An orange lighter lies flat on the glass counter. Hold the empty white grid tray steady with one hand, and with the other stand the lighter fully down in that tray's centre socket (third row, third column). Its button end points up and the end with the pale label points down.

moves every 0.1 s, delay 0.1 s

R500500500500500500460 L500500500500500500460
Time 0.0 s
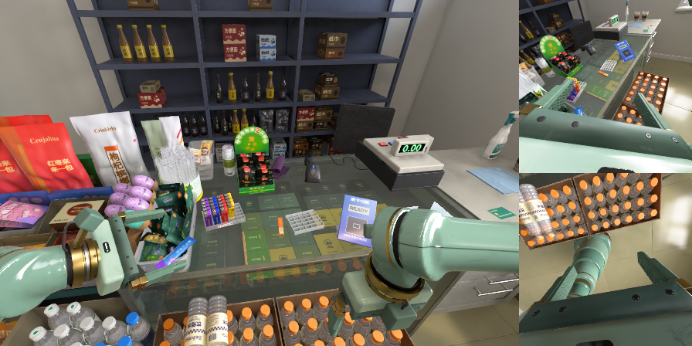C534 R545609291501600500599499513110e616557282 L456588323569537562552535422110e375587234

R499498503500500500460 L501497501499500499460
R497495509501500500460 L502493503497499497460
R495490518502501500468 L504486506494498494461
R492485528503501501500 L507479510490497491500
R490481534504502501500 L508475513488496490500
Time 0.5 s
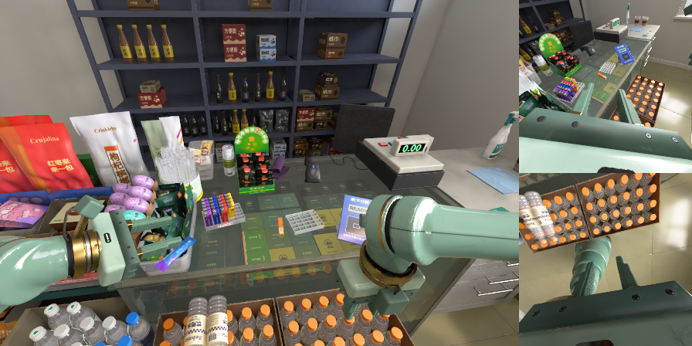C534 R543606297501600502599499512038e614556284 L457584325570537561556526421040e376588236

R489480537505502501500 L509473514487495489500
R489480538505502501500 L509472514486495488500
R489480538505501501500 L509471514487495488500
R489480538505501501500 L509471514487496488500
R489479538505502501500e482495514 L509471514487496488500
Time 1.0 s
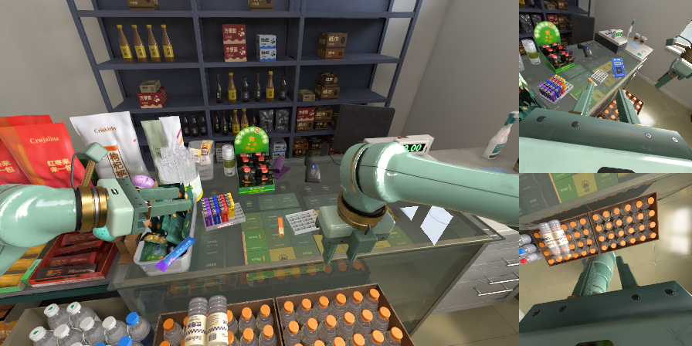C534 R538595317499599510600500509038e607551291 L462569333572538558564493424040e382586251

R489479538505502501500 L509471514487495488500
R489480538505502501500 L509471514487495488500
R489479538505502501500 L509472513487496488500
R489479538505502500500 L509472513487496488500
R489479538506501500500 L509471514487495488500
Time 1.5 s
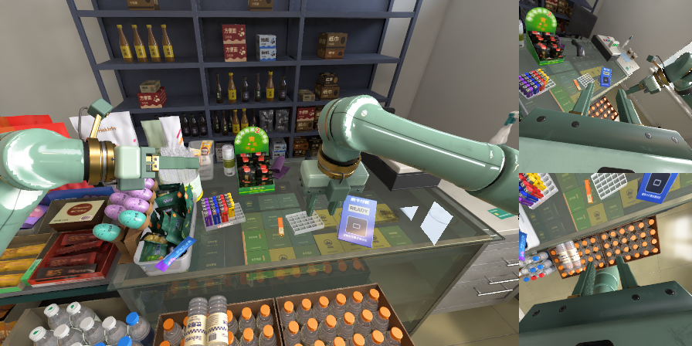C534 R532584339499598518600500505038e597547299 L467554340576536554565460435040e390581266

R489480538506501501500e478497511 L509471514487495488500
R489480538505502501500e475499511 L509471514487495488500
R489480538505502501500e473495511 L509471514487495488500
R488479538506502501500 L509471514487495488500
R489479538506502501500 L508471514487496488500
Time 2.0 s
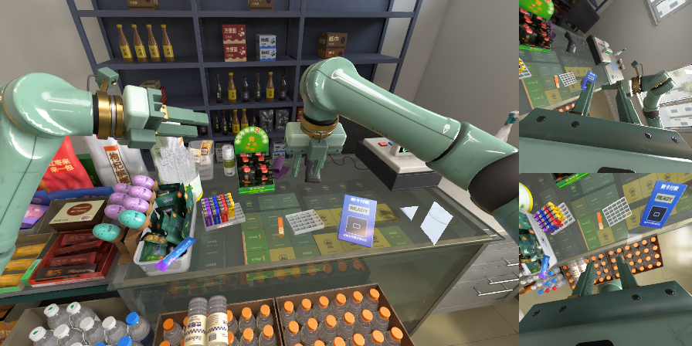C534 R526573360499597526600501502038e584544305 L472538348579532552558431456040e399573278

R489480538506502501500 L508471514487496488500
R489480539506501501500 L509471514487495489500
R489480538506501501500 L509472513487495489500e520483515
R490480536505502501500 L508473512488495489500
R492484529505502500500 L507478510490496491500
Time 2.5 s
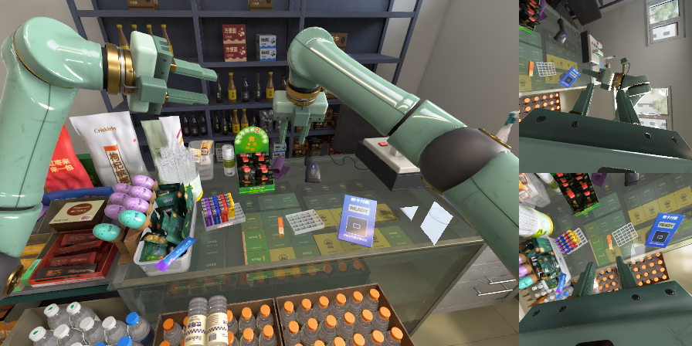C534 R521562381498594534600502499038e566538310 L477523356581529551543412480040e409563287

R494489519504501500500 L504484507494497494500
R497493511 L503491503497498496500
R499497505502500500500
hold
L500499499
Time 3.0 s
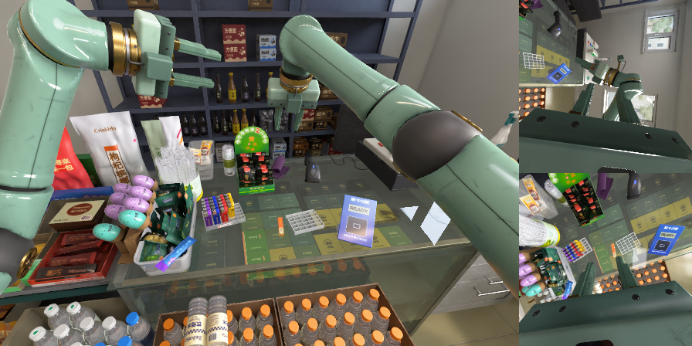C534 R519558388498593537600503498038e554532310 L479517359581526552536407490040e413558290

hold
hold
hold
L500499499
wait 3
R500500499 L500500499
R500503499e500506501 L500503499e497502500
R500507499e499512501 L500507500e494505500
R500512500e499516502 L499511500e493508500
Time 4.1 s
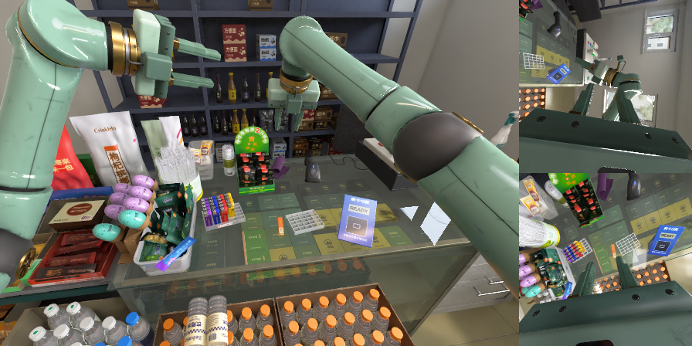C534 R519558388498593538600503498038e555532310 L479517359581526552536407490040e413558290

R500515500e500518502 L499515500e494512500
R500518500e502521503 L500518500e494516500
R500521500e502524503 L500521499e494519501
R500525500e503527504 L500524499e494521501
R500523500e503526504 L500523500e495521501
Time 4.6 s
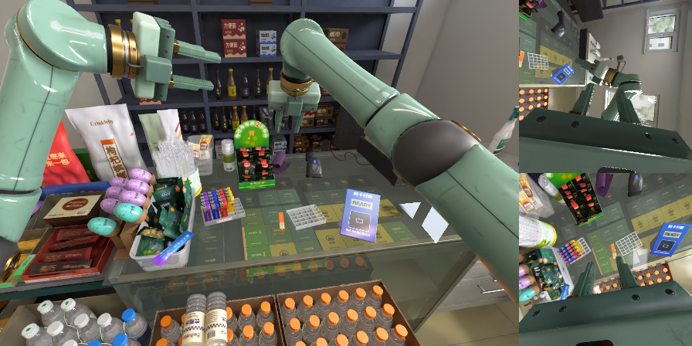C534 R519559387498593538600503498038e555535310 L479518358581526552537407490040e409557288

R500521499e502525504 L500522500e495520502
R500520499e502524504 L500519499e496519502
R500518499e502521504 L500518499e497517503
R501518500e503521504 L500518500e496517503
R501520500e503523504 L500520500e496519503
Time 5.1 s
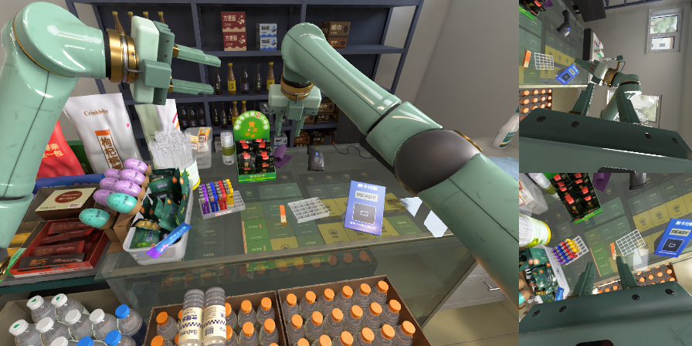C534 R519561385498593538600502498038e557538309 L479519356581526552536407490040e407558287

R500520500e502523504 L500519500e497519503
R500519499e502521504 L500518499e497518503
R500517499499500500500e502519504 L500516499e497517503
R500516499e502519505 L500517499e497517504
R500518500e503521505 L500518500499500500500e497519504
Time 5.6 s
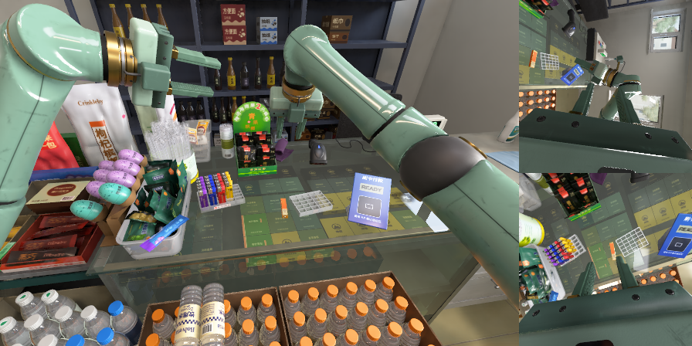C534 R519561382498593537600503498038e559540309 L480519353581526552537407490040e405558285

R500521500e505524505 L500521500e496520504
R500521499e505524505 L501520499e496521504
R500519499e504523505 L501519499e496521504
R500520500e504523506 L500520500e496521504
R500520500e505523506 L500521500e496522504
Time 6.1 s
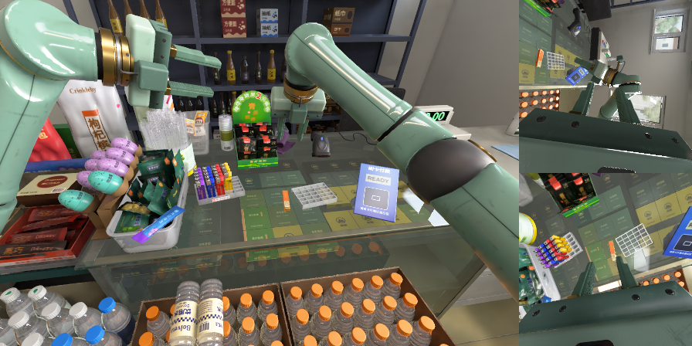C534 R520561378498593537600503498038e562541308 L480519349581527552537407491040e404557284

R501521500e505523506 L500521500e496522504
R500520499e505521506 L500520499e496521504
R500519499e505520506 L500519499e496521505
R501520499e505521506 L500520499e496521505
R500520500e505520506 L500519500e496520505
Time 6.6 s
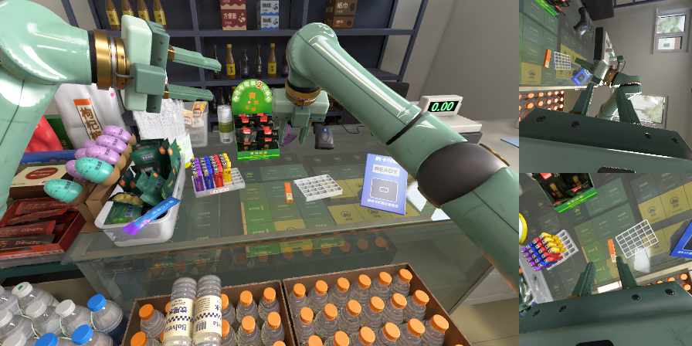C534 R521561374498593537600503498038e565541307 L481519345581527552537407491040e402558282

R500519500e505519506 L500519499e496520505
R500518499e505519506 L500518499e496520505
R500518499e506518506 L501518499e496520505
R500518499e506517506 L501518499e496520506
R500519499e506518507 L500518499e495520506
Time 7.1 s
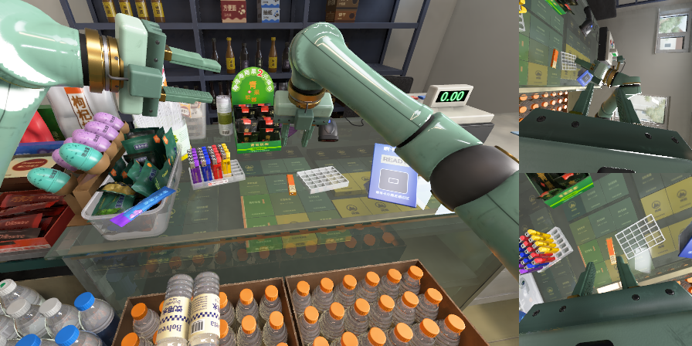C534 R521560369498593537600503498038e569541305 L481519340581527552537407491040e401558280

R501520499e507518507 L500520499e495521506
R500519499e507517507 L500520499e495521506
R500519499e507517507 L500519499e495521506
R500519499e507516507 L501519499e496521507
R501518499e508514507 L501518498e496520507
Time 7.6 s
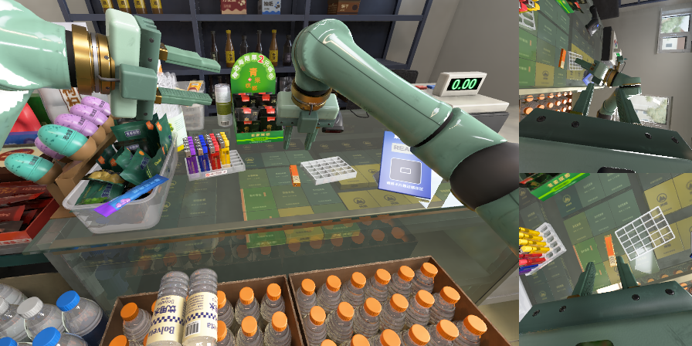C534 R522560363498593537600503498038e574539303 L482518334581527552537407491040e399557277

R501515499500500500500e507512506 L500515498e495518507
R500512498e506509506 L500512498501501500500e496515508
R500508498e505504504 L500508498e497511506
R500504499500500500500e504500501 L501505498e497505502
R500500498e503497499 L501500497
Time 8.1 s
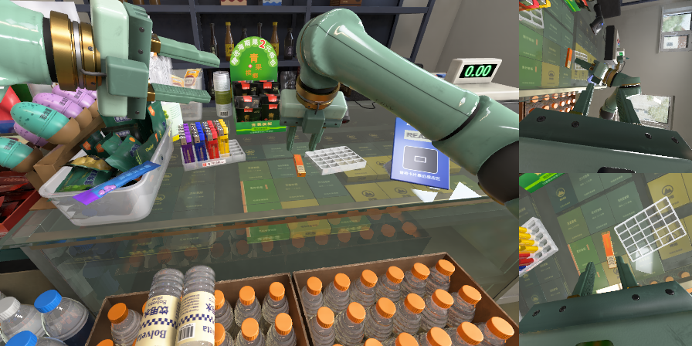C534 R523557357498593537600503498038e579534300 L483515328582527551537407490040e398555275

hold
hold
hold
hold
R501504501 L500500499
